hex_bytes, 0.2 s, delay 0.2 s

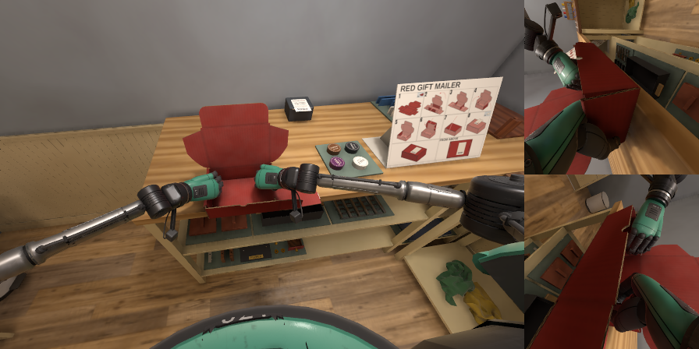R 18 527 429, 4 79 61, -100 -2 9, 0, tips 14 39 124, 21 51 124, 5 50 124, -13 49 120, -27 49 109. L -175 516 409, -15 61 78, -99 -6 -14, 7, tips 15 -35 124, 21 -59 124, 4 -55 125, -13 -55 122, -28 -57 109. Base. Head -9 47. Camera 547, 0 74 67, 100 0 0

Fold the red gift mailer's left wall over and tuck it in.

7B88067CA800800800FFF8008008008008008008008008008008008008008008007F58067F380187C80BFFF800800800800800800800800800800800800800800800800800800800800
